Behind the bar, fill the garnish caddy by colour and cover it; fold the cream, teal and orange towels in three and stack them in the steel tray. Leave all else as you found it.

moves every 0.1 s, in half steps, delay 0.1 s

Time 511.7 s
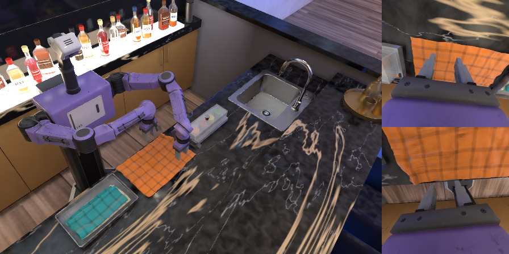C547 R469793500501600499440500420045e408735443 L515793469500600500435500424048e490731548

R521580527502514501500 L504582486e504546482
R511580514e509556519 L503580493
R504572506 L502572496
R500558500501500498500 L500556500
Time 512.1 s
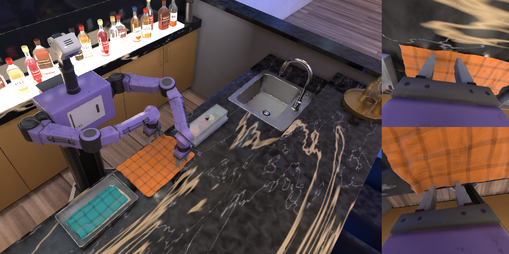C547 R472806504500600500435500424045e410744448 L516807467500600500435500424048e491739546

R500538500 L498538499
R500520500
L498508499
hold
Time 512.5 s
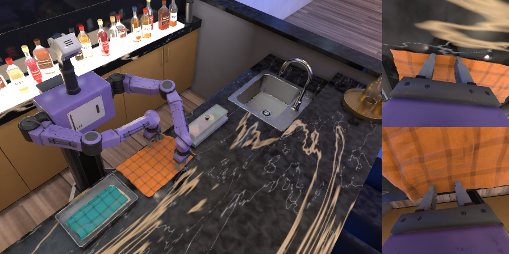C547 R472811504500600500435500424045e410747448 L515812467500600500435500424048e491741546

L500500500
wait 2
R500502500 L500502500
R500504500 L500506500
R500506500 L500508500
R498508499 L498510499
